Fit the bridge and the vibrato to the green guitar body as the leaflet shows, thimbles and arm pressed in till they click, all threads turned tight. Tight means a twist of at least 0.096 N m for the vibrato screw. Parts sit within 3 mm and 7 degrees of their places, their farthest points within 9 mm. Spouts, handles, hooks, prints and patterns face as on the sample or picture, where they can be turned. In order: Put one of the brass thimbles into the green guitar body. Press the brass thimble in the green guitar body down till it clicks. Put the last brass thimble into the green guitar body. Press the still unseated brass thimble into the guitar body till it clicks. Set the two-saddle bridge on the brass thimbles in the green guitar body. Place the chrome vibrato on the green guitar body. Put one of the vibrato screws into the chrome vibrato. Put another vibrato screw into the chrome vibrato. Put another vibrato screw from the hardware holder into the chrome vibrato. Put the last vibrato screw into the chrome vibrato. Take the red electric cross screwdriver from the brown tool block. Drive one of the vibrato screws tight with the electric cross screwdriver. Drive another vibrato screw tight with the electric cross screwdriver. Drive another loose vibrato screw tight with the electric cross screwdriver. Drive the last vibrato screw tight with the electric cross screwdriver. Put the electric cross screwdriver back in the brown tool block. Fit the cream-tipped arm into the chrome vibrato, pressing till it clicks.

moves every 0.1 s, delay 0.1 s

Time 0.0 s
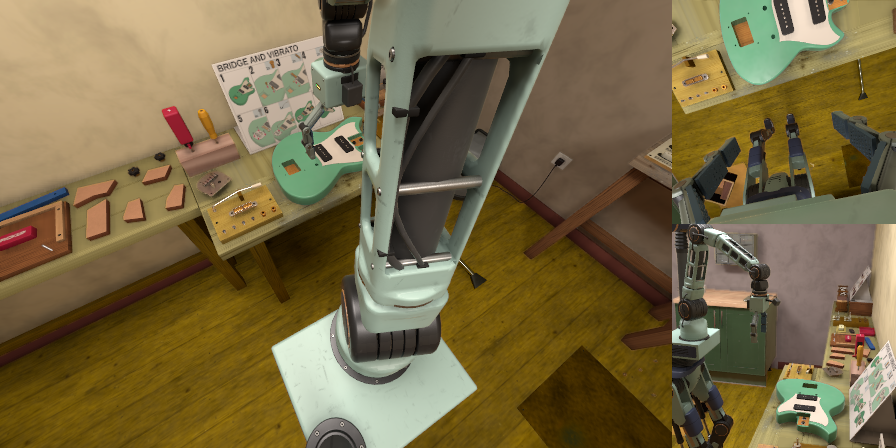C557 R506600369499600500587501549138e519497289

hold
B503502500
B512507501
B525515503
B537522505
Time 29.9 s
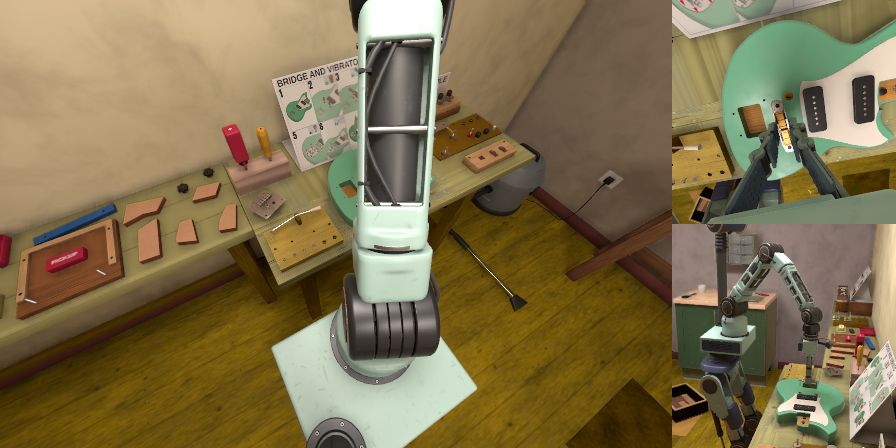C557 R532645396498600500587501549017e520518330

R502505503
hold
hold
hold
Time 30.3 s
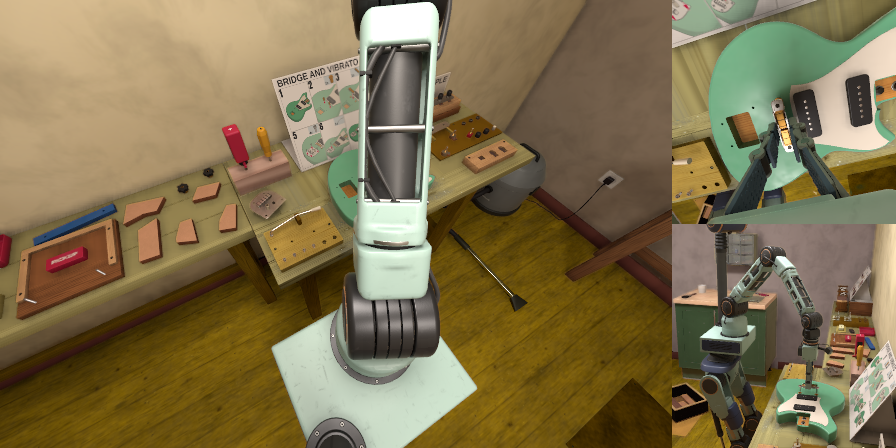C557 R532646397499600501588501548017e521519331

R500501499
R500503499
R500505499
R500505500
R500505500
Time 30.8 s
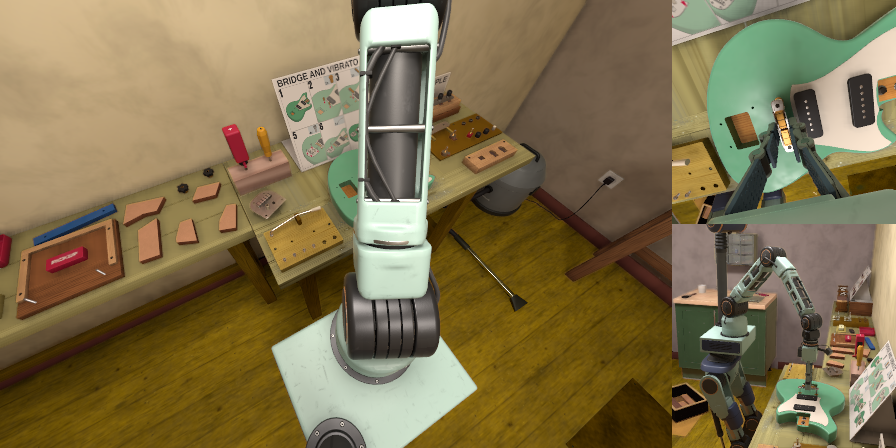C557 R532648397499600501587501548017e521519331

R500505500
R500506500
R500506500
R500505500
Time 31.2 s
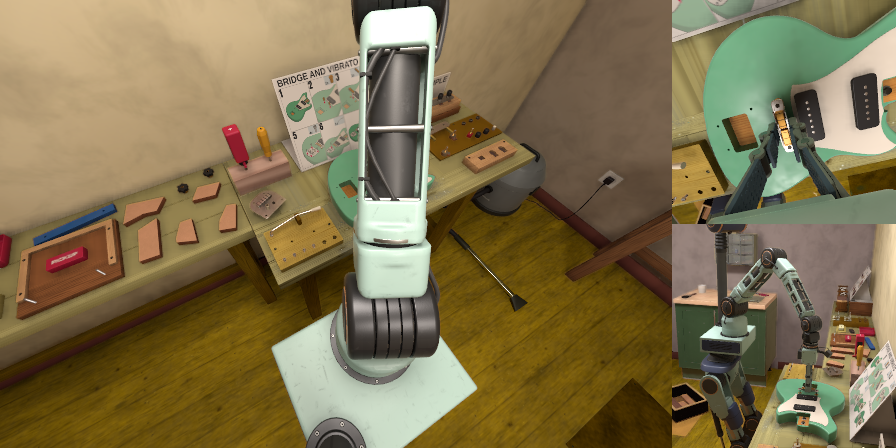C557 R532651397499600501587501548017e521521333

R500505500
R500505500
R500505500
R500505500
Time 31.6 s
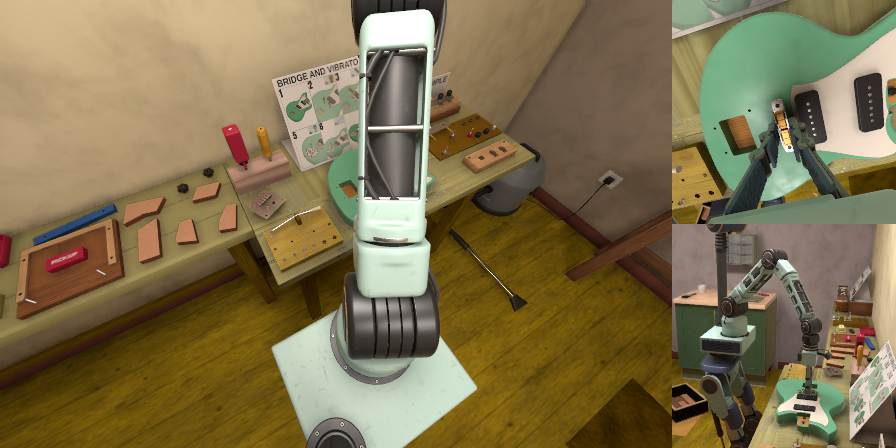C557 R532652397499600500588501548017e521522334

R500500500
hold
hold
hold
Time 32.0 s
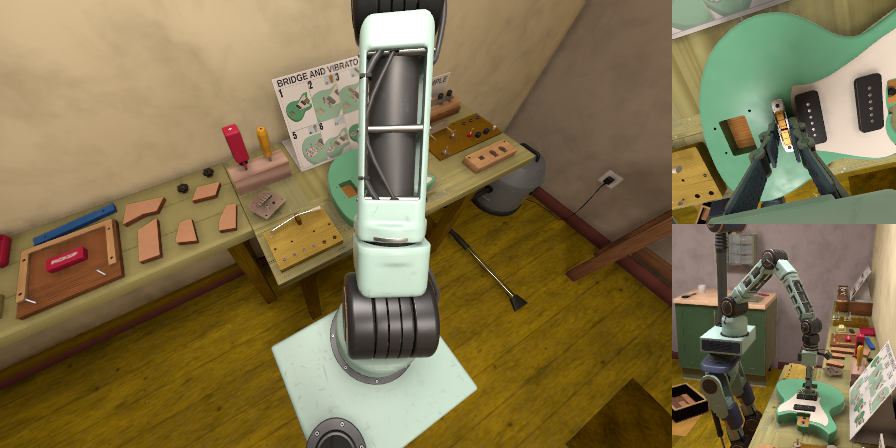C557 R532652397499600501587501548017e521521333

hold
hold
R500500500500500500510
R500500500500500500506
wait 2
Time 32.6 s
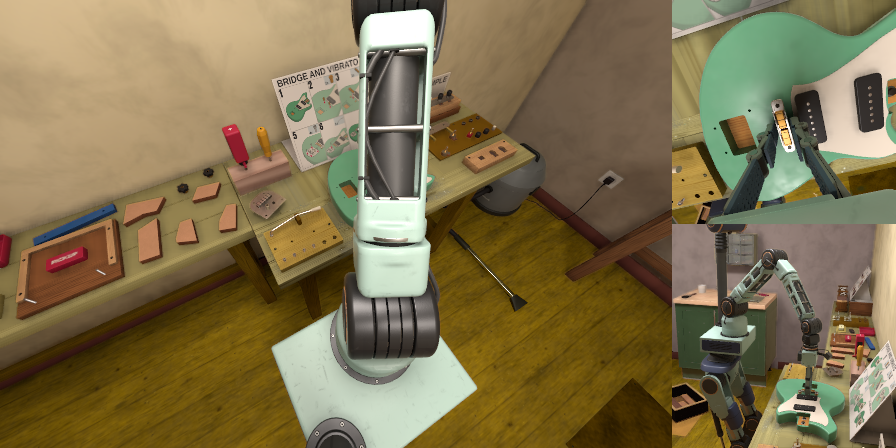C557 R532652397499600501587501548023e521521333

hold
hold
hold
hold
R500485500500500500503
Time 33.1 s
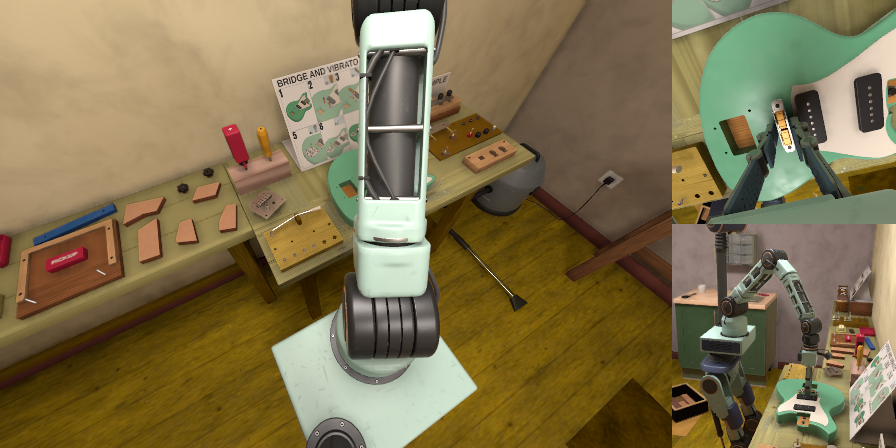C557 R532652397499600501587501548023e521521333

R496471499500500500510
R479470495500497500500
R461479492500493500507
R450491490500491500500
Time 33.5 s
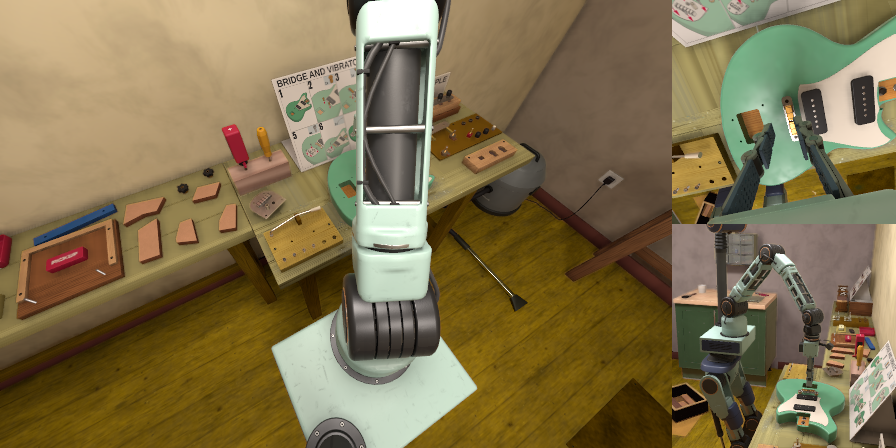C557 R524641395499600501585501553039e517515326

R446499488499491500510
R446503489499491500500
R444504489500491500510
R446504489500492500500
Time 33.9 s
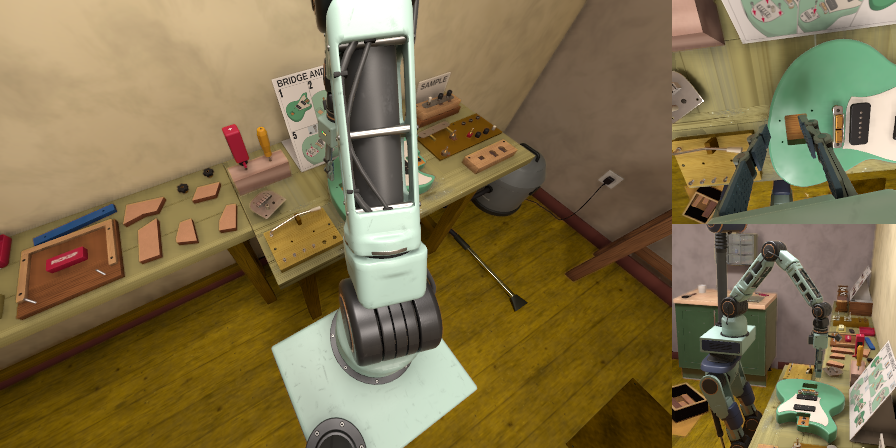C557 R497642389499600501576500565057e508514323

R446503489500492500509
R446503489500492500500
R446503489500492500509
R445504489500491501500
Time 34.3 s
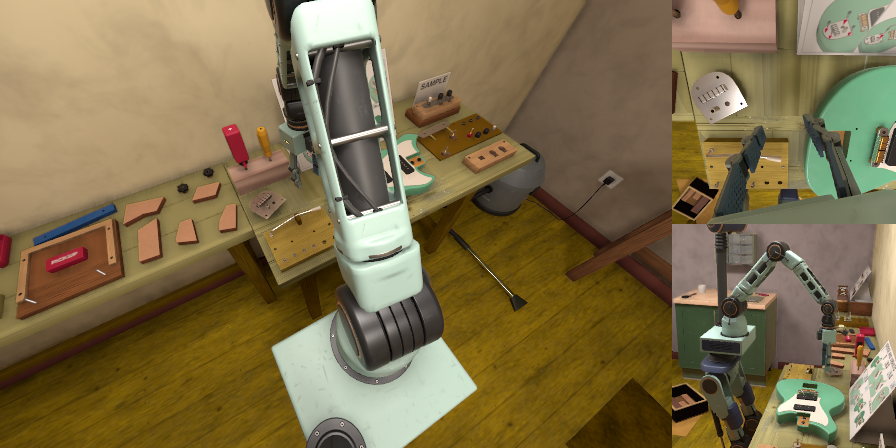C557 R476643384500600500569500573070e498515321

R446504489500491501510
R447504490500492500500
R448506490500492500500
R461513492500494500500
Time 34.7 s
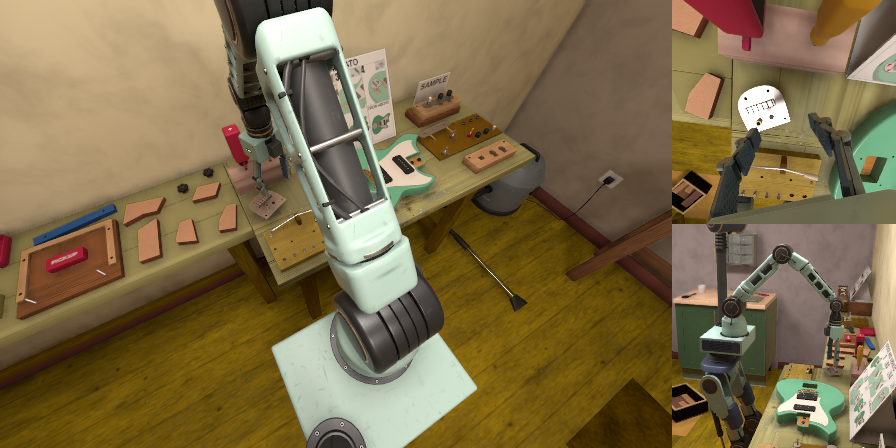C557 R453645380500600500559500581080e488519321

R477519495
R490515498500499501500
R497507500
hold
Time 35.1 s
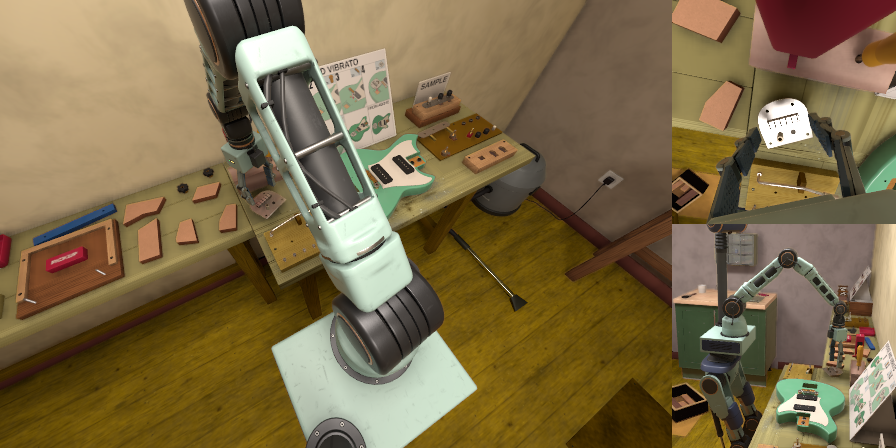C557 R446651378500600500556500583080e484523323

R501500500
hold
hold
R500508500500500500495
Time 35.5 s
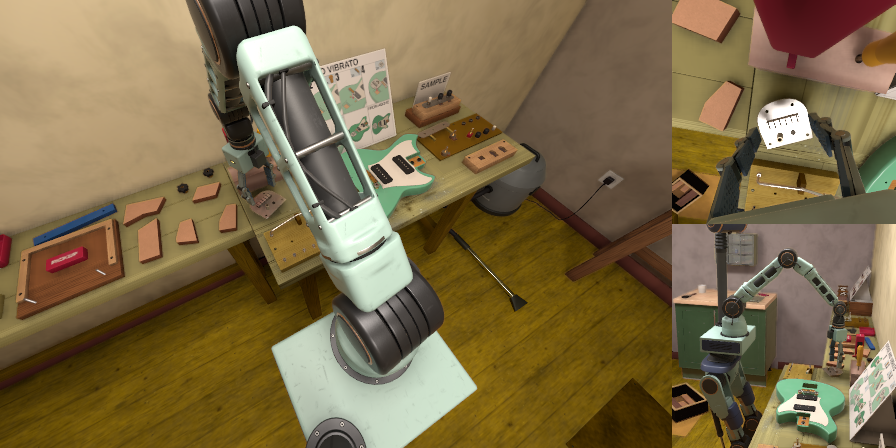C557 R446651378499600500556500583080e484523323

R500516499500500500490
R499519499
R499516498
R500510499
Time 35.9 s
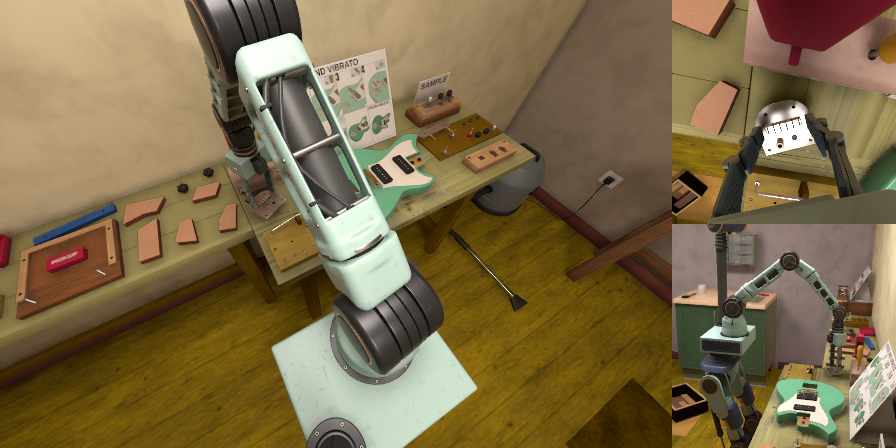C557 R446658378499600500556500583070e482526325

R500505500
hold
R500500500
R500500500500500500460
R500500500500500500460
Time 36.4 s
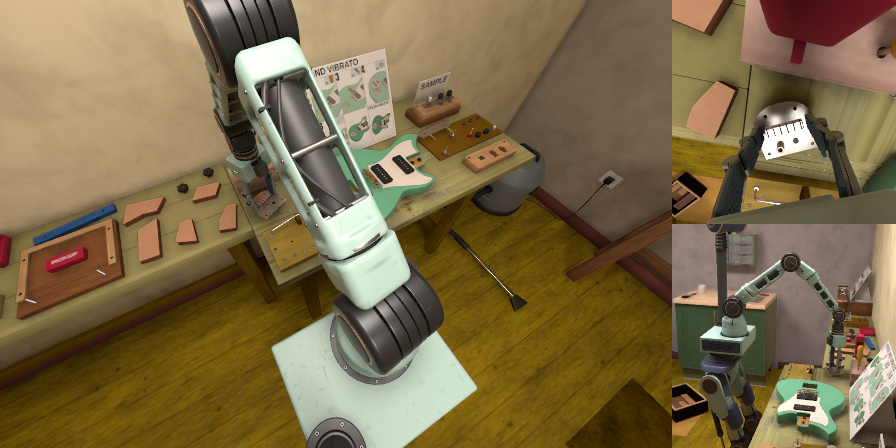C557 R446659378499600500556500583070e481527326

R500500500500500500460
R500500500500500500460
R500500500500500500490
R500500500500500500490
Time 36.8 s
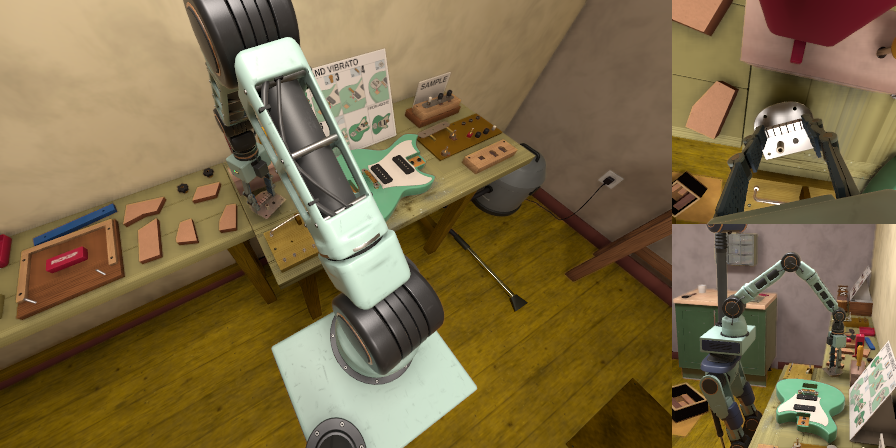C557 R446659378499600500556500583059e481527326

R500500500500500500490
hold
hold
hold
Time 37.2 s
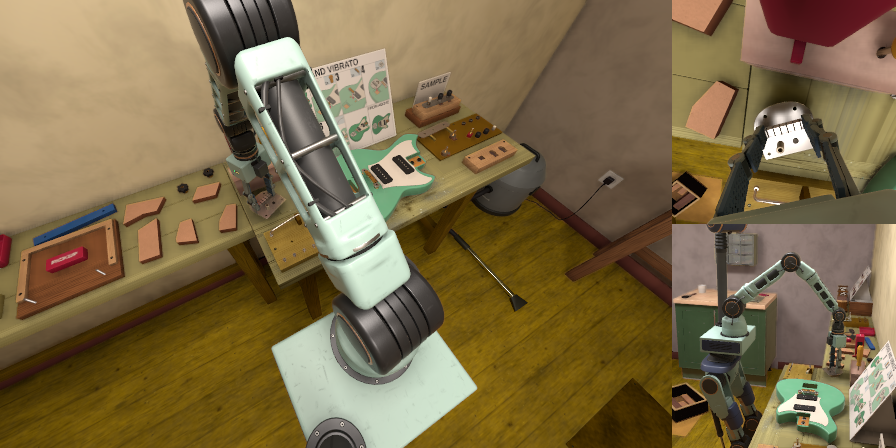C557 R446659378499600500557500583059e481527326

hold
R500485499
R502470499500499500500
R508456502500493500500
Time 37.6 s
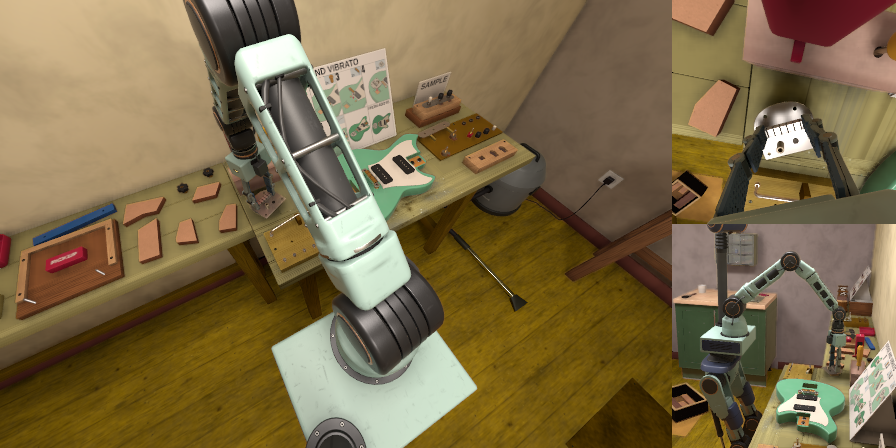C557 R447651377499600500555500584059e483524323

R518454503500487500500
R533468504500481500500
R547484505500477500500
R553496506500476500500
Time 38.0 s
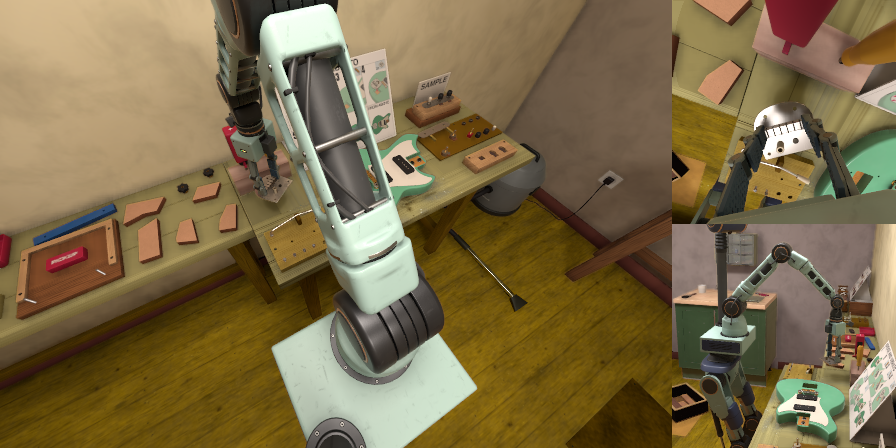C557 R463641379499600500528500596059e495515320

R552498506500476500500
R553498505500476499500
R552498505500476499500
R553499506500475499500
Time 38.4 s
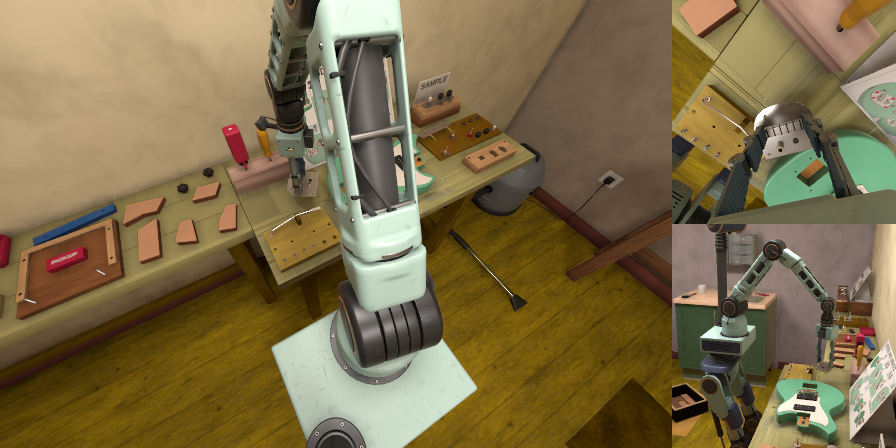C557 R486641382499600501491499600059e509512321

R552499506499476500500
R554498506500476499500
R550500505500478499500
R540506504500483499500
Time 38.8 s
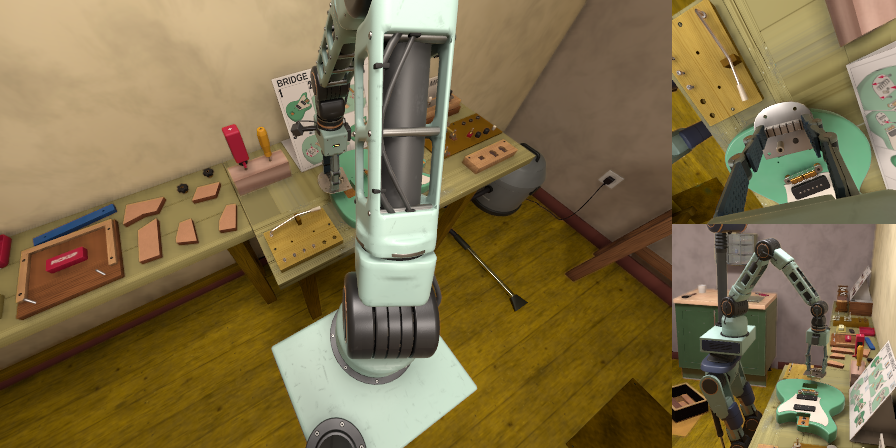C557 R506642385499600500461499592059e522511322

R525511503500490500500
R512509501500495500500
R504503500
R500499500
